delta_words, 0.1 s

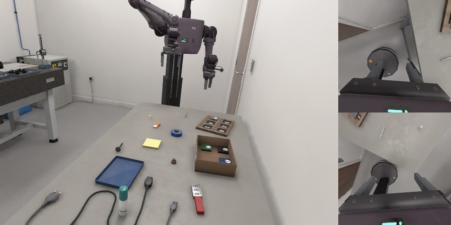R 27 221 1485, 0 100 0, -93 0 -36, 110. L 326 378 1573, 0 100 0, -57 0 -82, 66. Base. Camera 530, 3 36 93, 100 -8 0

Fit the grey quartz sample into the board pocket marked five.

R left 1 L left 1 near 1 B489449502
